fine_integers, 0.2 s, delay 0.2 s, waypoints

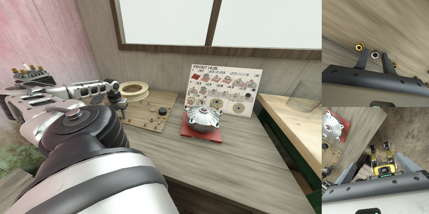R 340 25 488, 0 0 -100, 0 -100 0, 110. L 127 641 24, 0 0 -100, 87 -50 -1, 37. Base. Head 60 35. Camera 85 76 448, 42 71 -57, 86 -51 0
34048,2507,48800,-31408,0,-6,11000,12696,64095,2417,-27147,-15688,18,3654,0,0,0,10400,6022

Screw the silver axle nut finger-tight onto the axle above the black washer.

34047,2501,48801,-31408,0,-6,11000,12690,64115,2426,-27151,-15672,10,0,1,-1,0,10381,6014
